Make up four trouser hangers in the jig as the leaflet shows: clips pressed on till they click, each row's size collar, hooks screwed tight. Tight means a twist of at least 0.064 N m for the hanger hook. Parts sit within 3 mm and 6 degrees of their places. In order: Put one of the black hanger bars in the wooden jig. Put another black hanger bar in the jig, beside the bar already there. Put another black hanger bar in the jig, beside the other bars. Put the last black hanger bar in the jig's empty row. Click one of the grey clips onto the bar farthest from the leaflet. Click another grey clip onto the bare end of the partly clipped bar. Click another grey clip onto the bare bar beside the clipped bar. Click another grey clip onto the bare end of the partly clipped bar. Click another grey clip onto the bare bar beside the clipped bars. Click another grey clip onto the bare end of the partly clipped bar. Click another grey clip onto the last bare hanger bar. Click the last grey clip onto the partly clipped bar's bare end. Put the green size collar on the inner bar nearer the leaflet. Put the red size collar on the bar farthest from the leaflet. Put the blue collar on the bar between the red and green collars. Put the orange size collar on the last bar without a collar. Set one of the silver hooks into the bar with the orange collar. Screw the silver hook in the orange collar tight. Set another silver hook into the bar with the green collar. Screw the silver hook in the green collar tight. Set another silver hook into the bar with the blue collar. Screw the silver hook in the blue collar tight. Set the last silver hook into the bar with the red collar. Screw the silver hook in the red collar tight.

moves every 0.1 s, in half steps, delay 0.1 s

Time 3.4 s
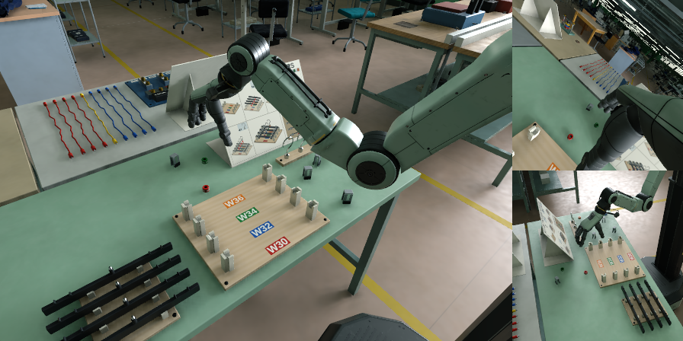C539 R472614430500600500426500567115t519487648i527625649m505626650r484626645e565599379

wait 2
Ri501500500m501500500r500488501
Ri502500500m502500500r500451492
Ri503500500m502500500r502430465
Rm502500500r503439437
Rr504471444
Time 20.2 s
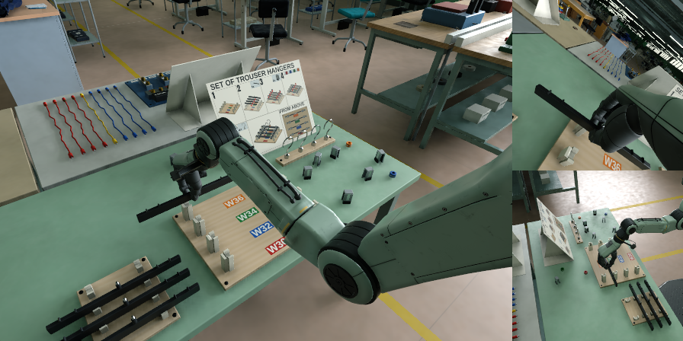C539 R464646405500600500439500579004t520543648i530567650m509567649r487551567e543603321

R579504589
R573512583
R561516572
R540522545i498490496m498487493r499501500
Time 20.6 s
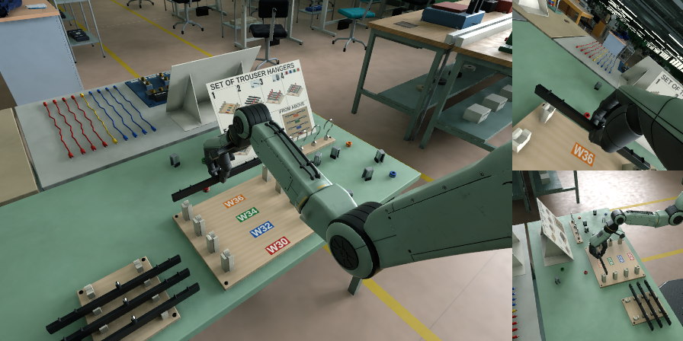C539 R482648426500600499439501579004t520543648i530567650m509567649r487551567e548600332

R519522523
R506516506
hold
R500500498
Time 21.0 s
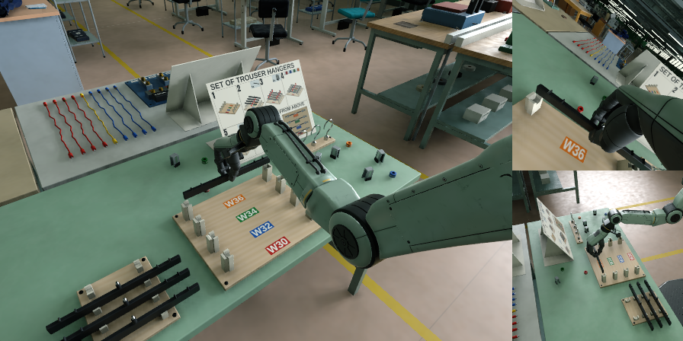C539 R484651429500600500439500580004t520543648i530567650m508566649r486552567e549600333

hold
hold
hold
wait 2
R498498498
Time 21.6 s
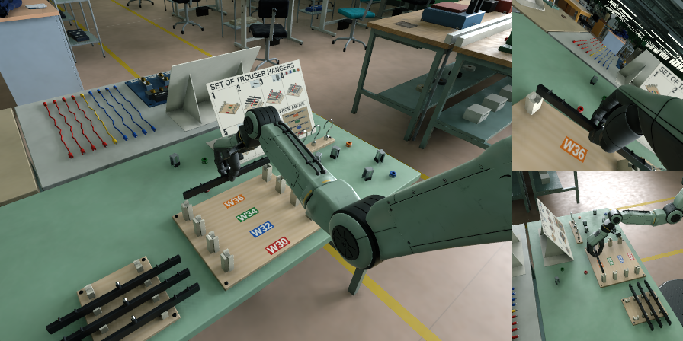C539 R484651429500600500439500580004t520543648i530567650m508566649r486552567e549600333

hold
hold
hold
R500512500500496500500
R502524498500492502500
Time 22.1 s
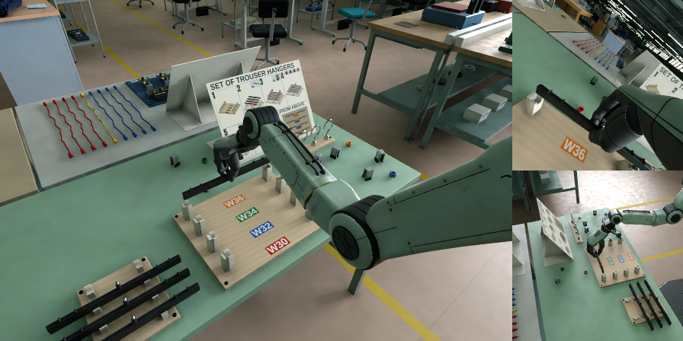C539 R484651428500600500439500579004t520543648i530567650m508566649r486552567e549600333

R502526498
R502522500
R500520500500500500500
R500518500
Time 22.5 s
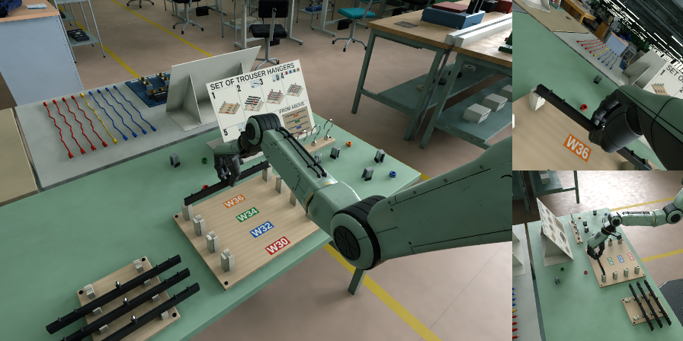C539 R484656428499600500437500577004t520543648i530567650m508566649r486552567e549600333

R500512498
hold
hold
R500500498
